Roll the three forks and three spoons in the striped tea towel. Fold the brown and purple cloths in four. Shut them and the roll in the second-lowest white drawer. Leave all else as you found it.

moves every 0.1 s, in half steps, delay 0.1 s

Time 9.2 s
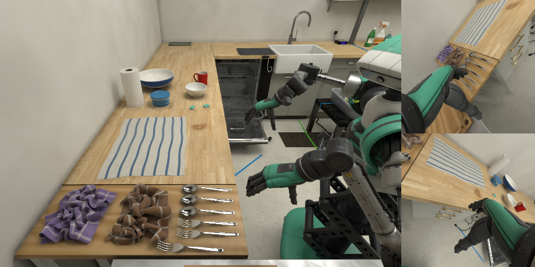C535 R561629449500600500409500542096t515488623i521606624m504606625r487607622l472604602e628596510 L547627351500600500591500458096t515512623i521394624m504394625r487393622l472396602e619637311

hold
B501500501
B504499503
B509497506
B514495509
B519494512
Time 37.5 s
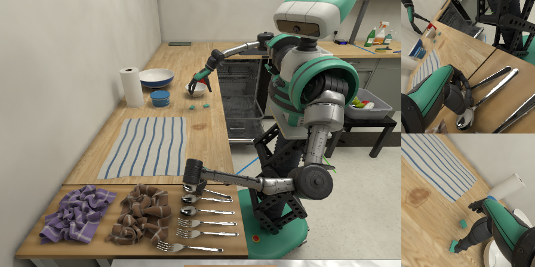C535 R497632547500600500403500476096t515488623i521606624m504606625r487607622l472604602e594574592 L497664388493600501478500403000t518464607i519449608m506456568r490460561l479461555e573619356

L500484500m500500497
L500480500m500499498r500499499l500499499
L500482500
L500488500
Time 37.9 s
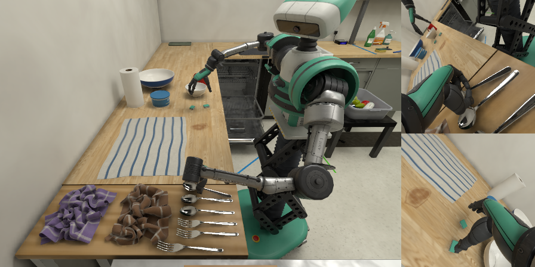C535 R496632547500600500403500476096t515488623i521606624m504606625r487607622l472604602e594574592 L497662388493600501478500403000t518464607i519449608m507456565r490460559l479460553e573619355

Lr500499499
hold
hold
L499484504500496500500
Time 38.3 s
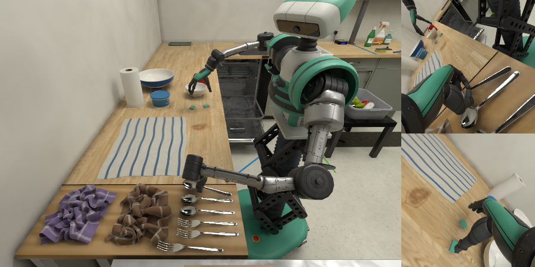C535 R497632547500600500403500476096t515488623i521606624m504606625r487607622l472604602e594574592 L497660388493600501478500403000t518464607i519449608m507456565r490458558l478459552e573618355

L495468512500492500500
L491462519500488500500
L488466527500482500500
L486476530501476501500
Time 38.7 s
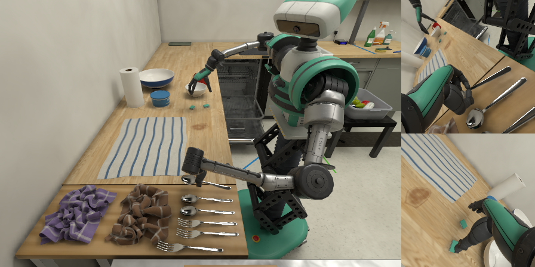C535 R497632547500600500403500476096t515488623i521606624m504606625r487607622l472604602e594574592 L496654391493600501484500401000t518464607i519449608m507455565r490458558l478459552e572618355

L482486532501472501500
L480494533500470500500
L480496533500470500500
L479496535501472501500
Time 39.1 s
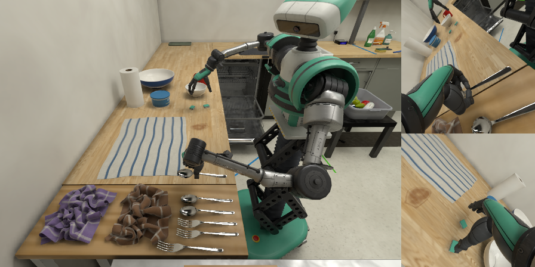C535 R497632547500600500403500476096t515488623i521606624m504606625r487607622l472604602e594574592 L492652397493600499505500400000t518464607i519449608m507455565r490458558l478459552e572619356

L476496535501472501500
L475494536500472500500
L475496536500470500500
L475496536500470500500
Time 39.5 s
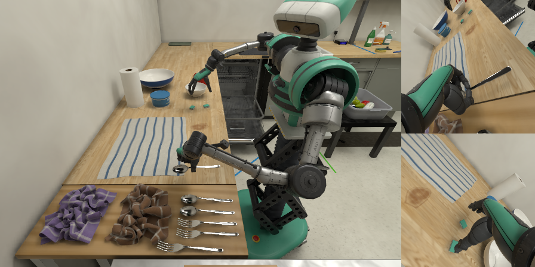C535 R497632547500600500403500476096t515488623i521606624m504606625r487607622l472604602e594574592 L487651405494600498525500403000t518464607i519449608m507455565r490458558l478459552e570622359

L475496536501472501500
L473498538501472501500
L473498538499470501500
L473498538499470501500
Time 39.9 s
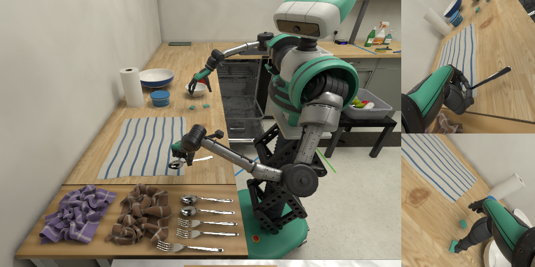C535 R497632547500600500403500476096t515488623i521606624m504606625r487607622l472604602e594574592 L481651413494600498545500411000t518464607i519449608m507455565r490458558l478459552e568624363

L475498536499472501500
L475498536500472500500
L473498535501470501500
L475498534501470501500
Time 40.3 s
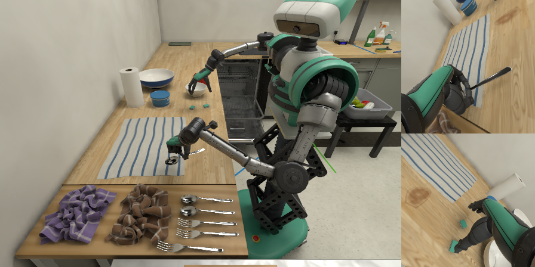C535 R497632547500600500403500476096t515488623i521606624m504606625r487607622l472604602e594574592 L476650420495600496563500422000t518464607i519449608m507455565r490458558l478459552e564626368

L477500534500472500500
L476500532499472501500
L476500532499472501500
L477502531500470500500
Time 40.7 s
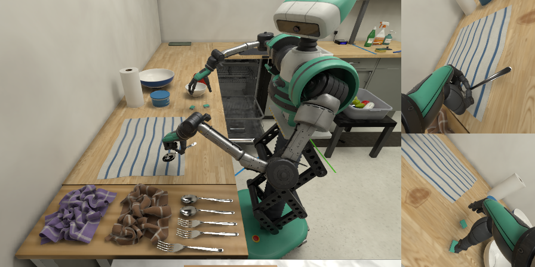C535 R497632547500600500403500476096t515488623i521606624m504606625r487607622l472604602e594574592 L470650427496600495578500437000t518464607i519449608m507455565r490458558l478459552e560628374

L479504532500470500500
L477506531499472501500
L477506531499472501500
L479506529500470500500
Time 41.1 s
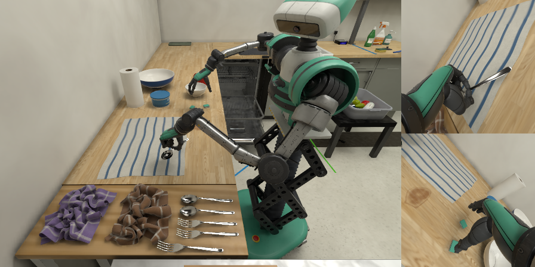C535 R497632547500600500403500476096t515488623i521606624m504606625r487607622l472604602e594574592 L466651434497600494589500454000t518464607i519449608m507455565r490458558l478459552e556630381

L479510529500470500500
L479510529499472501500
L479512529499472501500
L479512529500472500500
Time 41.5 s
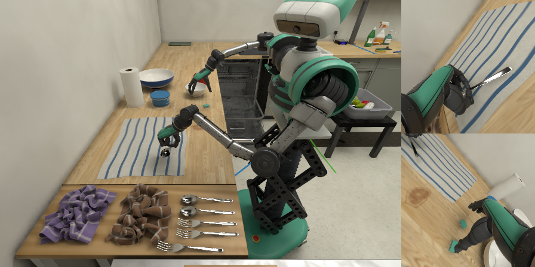C535 R496632547500600500403500476096t515488623i521606624m504606625r487607622l472604602e594574592 L461654440499600493597500474000t518464607i519449608m507455565r490458558l478459552e553630390

L479514529501470501500
L477514528500470503500e480492536
L480514525499472501500e476484526
L484510520500478500500e477482519
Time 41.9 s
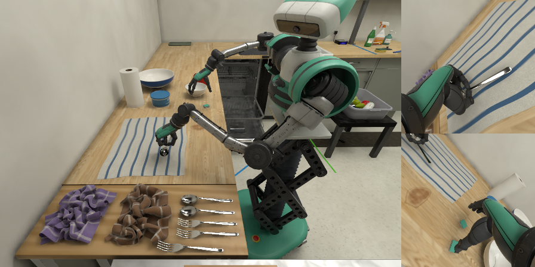C535 R497632547500600500403500476096t515488623i521606624m504606625r487607622l472604602e594574592 L456657446499600493600500495000t518464607i519449608m507455565r490458558l478459552e549630399

L488508516500484500500e482486513
hold
hold
L501498501500500500500
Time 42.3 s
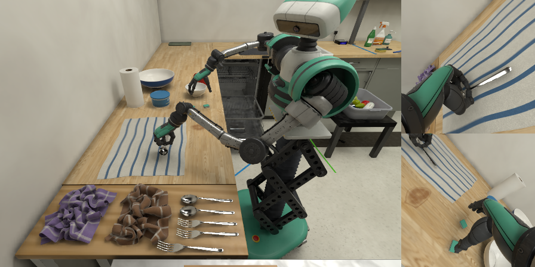C535 R496632547500600500403500476096t515488623i521606624m504606625r487607622l472604602e594574592 L454658448500600493600500505000t518464607i519449608m507455565r490458558l478459552e545627402

L500500500
L500500500
hold
L500502500
L500506500e495496490
L500510500e495494487
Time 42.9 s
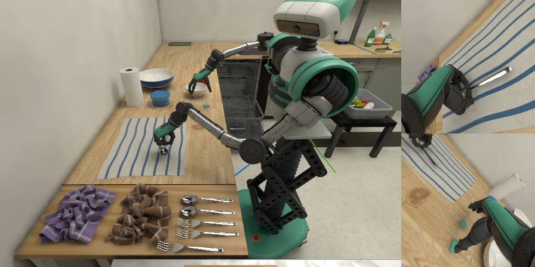C535 R496632547500600500403500476096t515488623i521606624m504606625r487607622l472604602e594574592 L454658449500600493600500505000t518464607i519449608m507455565r490458558l478459552e545627402

L500510497500498500500e497494489
L500508500e498496493
L500510500
L500512500
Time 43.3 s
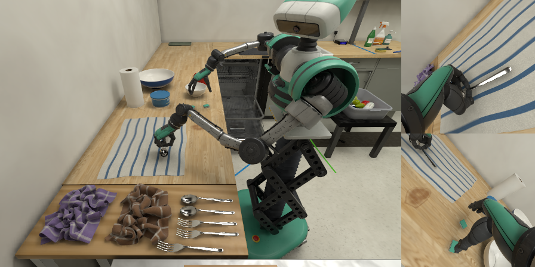C535 R496632547500600500403500476096t515488623i521606624m504606625r487607622l472604602e594574592 L454661448500600493600500506000t518464607i519449608m507455565r490458558l478459552e544626400

L500510500
L500508500
L500506500t500495497i500503499
hold
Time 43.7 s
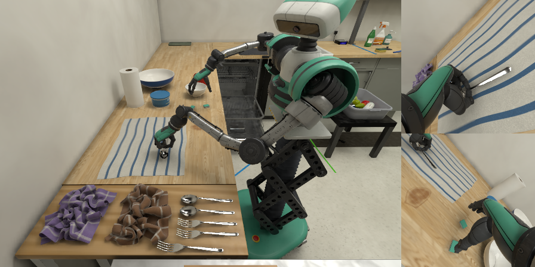C535 R496632547500600500403500476096t515488623i521606624m504606625r487607622l472604602e594574592 L454663449500600493600500506000t518464607i519449608m507455565r490458558l478459552e545626400

hold
hold
Lt500497498i500502499
Lt500499500i500501500
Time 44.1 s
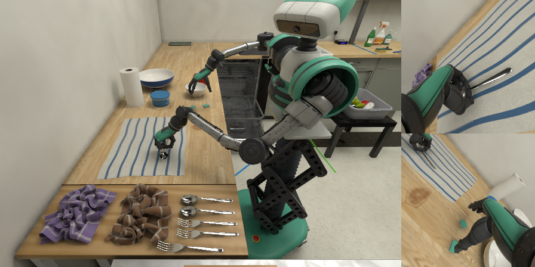C535 R497632547500600500403500476096t515488623i521606624m504606625r487607622l472604602e594574592 L454663449500600493600500506000t517464607i519449608m507455565r490458558l478459552e545626400

Lt500501500i500499500
Lt500502500i500498500
Lt500503500i500497500
Lt500504500i499495500m500500501r500500501l500500501
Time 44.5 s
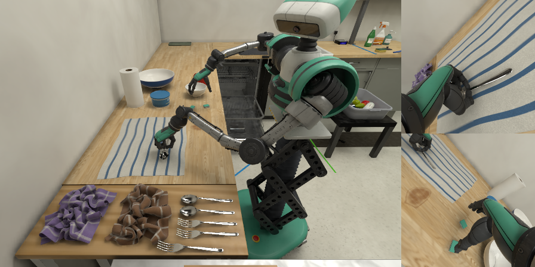C535 R497632547500600500403500476096t515488623i521606624m504606625r487607622l472604602e594574592 L454663449500600493600500506000t517465607i519448609m507455565r490458558l478459552e545626400

Lt500507500i498490499m500502504r500500503l500502503
Lt500504499i499492499m500501504r500501504l501502503
Lt500500499l501502503
Lt500498500m500499506r500500502l501501503
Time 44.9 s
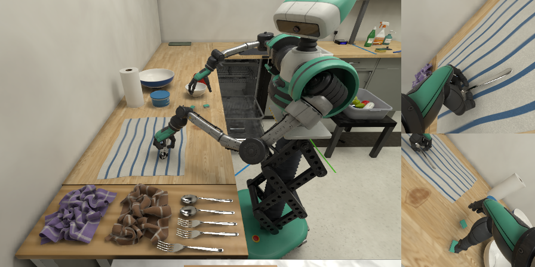C535 R497632547500600500403500476096t515488623i521606624m504606625r487607622l472604602e594574592 L454663449500600493600500506008t517471607i518439608m507457568r490459560l478461555e545626400

Lr500500502l500500502
Ll500500502
Lr500500502
Lr500500502l500500502
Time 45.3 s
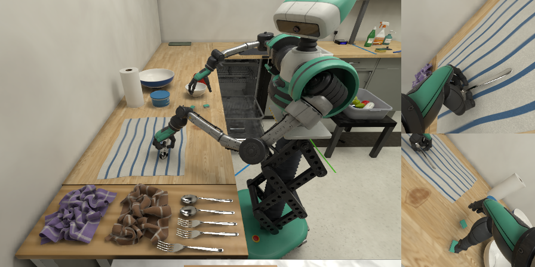C535 R497632547500600500403500476096t515488623i521606624m504606625r487607622l472604602e594574592 L454663449500600493600500506007t517469607i518438608m507456574r490459564l479461558e545626400

hold
L501490499t500502500i499498500r500500502
L501468499r500501501
L503456497500506500500i500498500
L507460490500518500500
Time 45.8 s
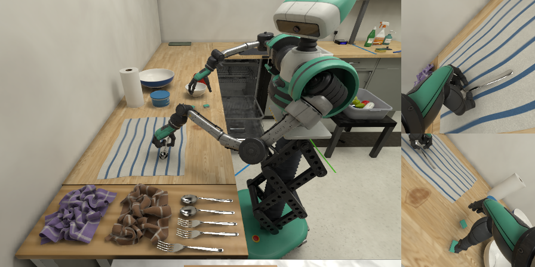C535 R496632547500600500403500476096t515488623i521606624m504606625r487607622l472604602e594574592 L454659448500600493600500505010t517471606i518436608m507456574r490460566l479461560e544626400

L515472478500530500500
L524478462500534500500
L533482446500536500500
L540484433501536499500
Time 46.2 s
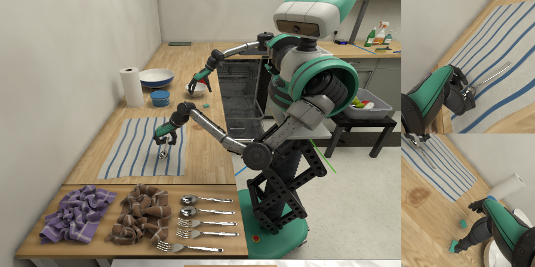C535 R496632547500600500403500476096t515488623i521606624m504606625r487607622l472604602e594574592 L458653443499600493599500485010t517471607i518435608m507456574r490460566l479461560e546626392

L544486426501538499500
L546490423501538499500
L548494422500536500500e553480413
L546496426500536500500
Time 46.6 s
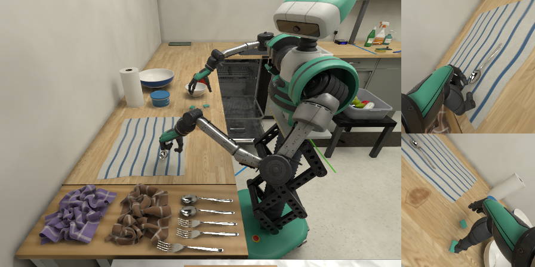C535 R497632547500600500403500476096t515488623i521606624m504606625r487607622l472604602e594574592 L467651428497600494591500459010t517471607i518435608m507456574r490460566l479461560e555625375

L542496430501536499500
L538498438501538499500
L536498440501538499500
L534502442501536499500
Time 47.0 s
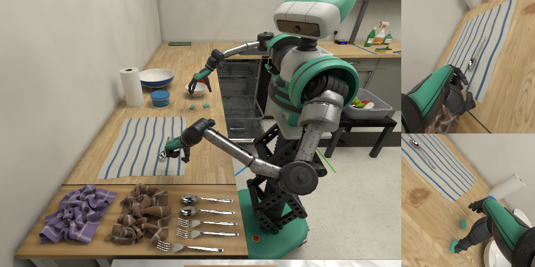C535 R497632547500600500403500476096t515488623i521606624m504606625r487607622l472604602e594574592 L475650414495600495577501436010t517471607i518435608m507456574r490460566l479461560e566619360

L533504443500536497500
L532506445500536497500
L532506445500536500500
L532506445500536500500
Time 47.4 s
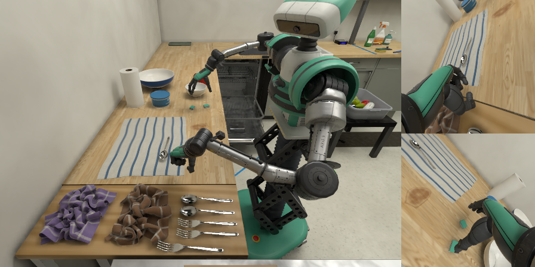C535 R497632547500600500403500476096t515488623i521606624m504606625r487607622l472604602e594574592 L482651402494600496558500419010t517471607i518435608m507456574r490460566l479461560e573613351

L532508445501536499500
L530510446500536497500
L530512446499536499500
L529514448500538500500
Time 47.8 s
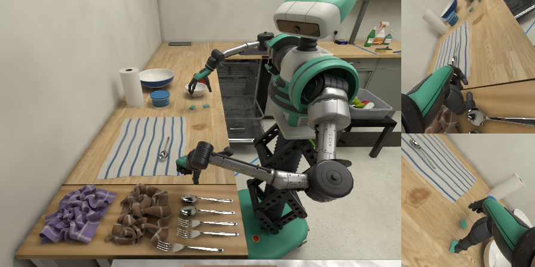C535 R497632547500600500403500476096t515488623i521606624m504606625r487607622l472604602e594574592 L489653391493600498535500406010t517471607i518435608m507456574r490460566l479461560e577609347

L529516448500538500500
L529518448499536499500
L526516454499532499500
L520514464499526499500
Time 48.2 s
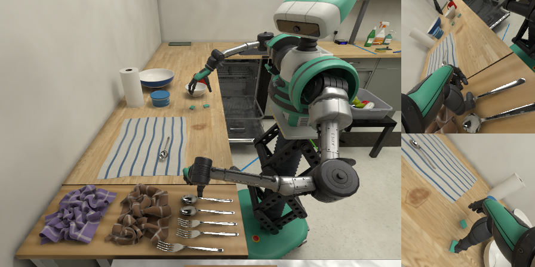C535 R497632547500600500403500476096t515488623i521606624m504606625r487607622l472604602e594574592 L495657380493600500509500400010t517471607i518435608m507456574r490460566l479461560e579607345

L513510477499518499500
hold
hold
hold
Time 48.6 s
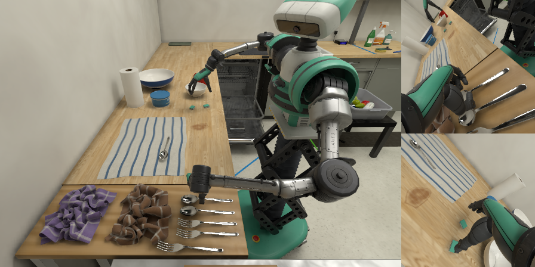C535 R497632547500600500403500476096t515488623i521606624m504606625r487607622l472604602e594574592 L497658376493600500499500400010t517471607i518435608m507456574r490460566l479461560e579607345

L500502500
L500506500
L500508500
L500510500
L500512500
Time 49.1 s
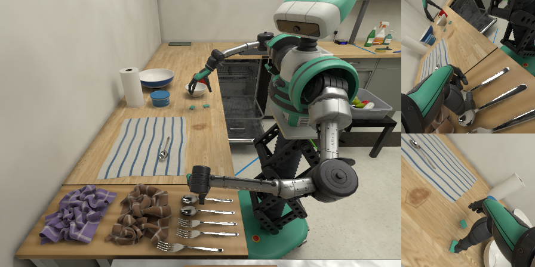C535 R497632547500600500403500476096t515488623i521606624m504606625r487607622l472604602e594574592 L497659376493600500499500400010t517471607i518435608m507456574r490460566l479461560e579607345

L500512500
L500512500
L500512500
L500512500
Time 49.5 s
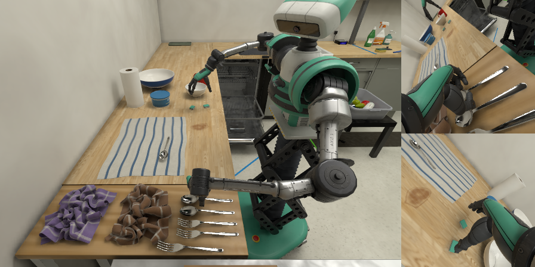C535 R497632547500600500403500476096t515488623i521606624m504606625r487607622l472604602e594574592 L497662376493600500499500400010t517471607i518435608m507456574r490460566l479461560e578608346

L500512500
L500510500
L500506500
L500502500
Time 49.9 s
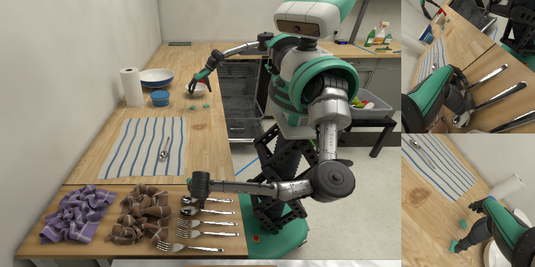C535 R497632547500600500403500476096t515488623i521606624m504606625r487607622l472604602e594574592 L497664376493600500499500400010t517471607i518435608m507456574r490460566l479461560e578609347

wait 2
Lt500497500i500503500
Lt500495500i500505500
hold
Li501505500
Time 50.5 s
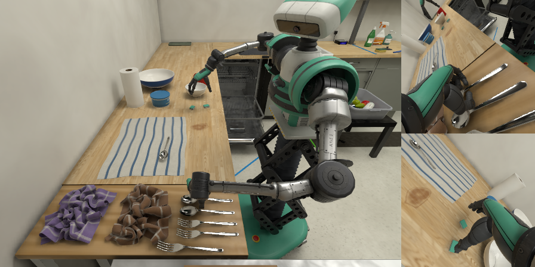C535 R497632547500600500403500476096t515488623i521606624m504606625r487607622l472604602e594574592 L497665376493600500499500400007t517469607i518438608m507456574r490460566l479461560e578609347

Li501505500
Lt500499500i501505500
Lt500498500i500505500
Lt500497500i500505500
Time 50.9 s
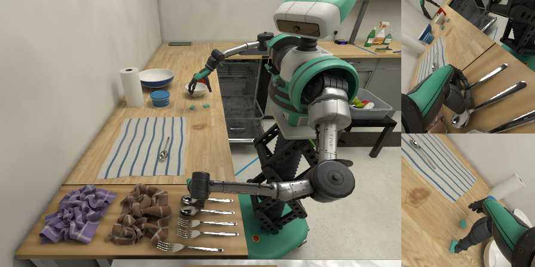C535 R497632547500600500403500476096t515488623i521606624m504606625r487607622l472604602e594574592 L497665376493600500499500400001t517466607i519444608m507456574r490460566l479461560e578609347

Lt500497500i500504500
Lt500499500
Lt500499498i500502498l500499499
Lt501497497i501504497m500500497r500500497l501500498
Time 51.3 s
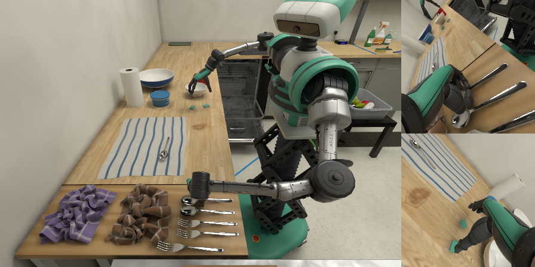C535 R497632547500600500403500476096t515488623i521606624m504606625r487607622l472604602e594574592 L497665376493600500499500400000t517464607i519447609m507456574r490460566l479461560e578609347

Ll501500497
Lt501496499i501504498m500500497r500500497l501500497
Lm500500497r500500497
Lm500500497r500500497l500500498
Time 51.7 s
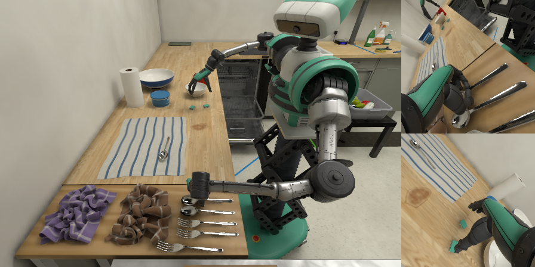C535 R497632547500600500403500476096t515488623i521606624m504606625r487607622l472604602e594574592 L497665376493600500499500400000t518463606i519448607m507456571r491460563l479461557e578609347

Lm500500497r500500497l500500498
L500500500m500500497l500499498
L500494500
L500486500m500500497r499499498l500499499
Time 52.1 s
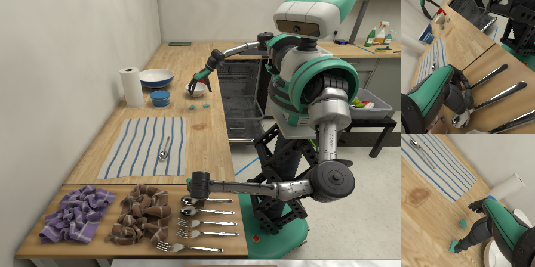C535 R497632547500600500403500476096t515488623i521606624m504606625r487607622l472604602e594574592 L497664376493600500499500400000t518463606i520448607m507456567r491460560l479461554e578609347

L500480500
L500480500
L500488500r500498499l500499499
L500494500
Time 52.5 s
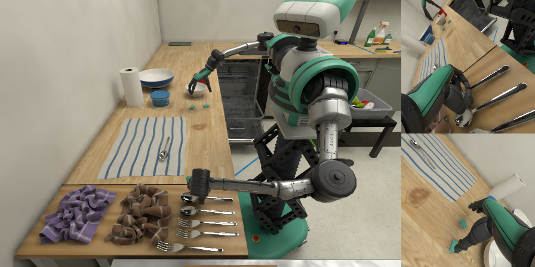C535 R497632547500600500403500476096t515488623i521606624m504606625r487607622l472604602e594574592 L497661376493600500499500400000t518463606i520449608m507456564r490459558l478460553e578608346

hold
hold
L497482506500496500500
L496466513500490500500
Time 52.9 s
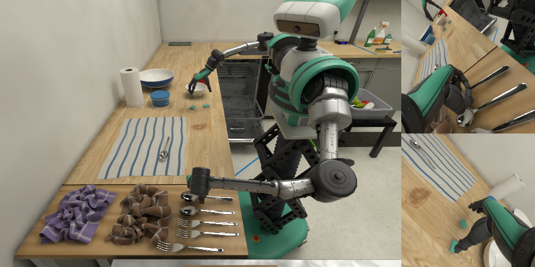C535 R496632547500600500403500476096t515488623i521606624m504606625r487607622l472604602e594574592 L497660376493600500499500400000t518463606i520449608m507456564r490458557l478459552e578608346

L492460523500482500500
L487468532501476501500
L480476539501472501500
L476484543500470500500
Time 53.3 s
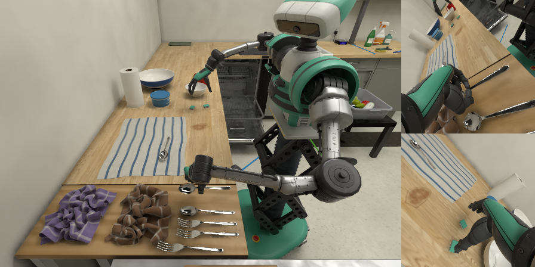C535 R497632547500600500403500476096t515488623i521606624m504606625r487607622l472604602e594574592 L495653381493600499513500401000t518463606i520449608m507456564r490458557l478459552e579606345

L474488549500468500500
L472490551500468500500
L470492554501468501500
L468492555501468501500
